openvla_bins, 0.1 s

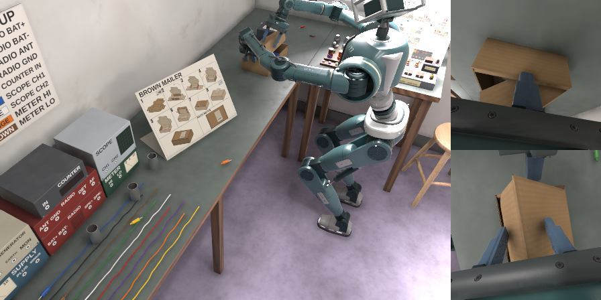R 231 -564 1938, -37 83 41, -86 -47 20, 58. L 152 -475 1943, 25 34 91, -86 -35 37, 0. Base. Camera 1083, 0 -72 -69

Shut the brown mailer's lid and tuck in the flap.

126 131 131 128 129 130 135 128 128 128 128 128 128 0 128 128 128
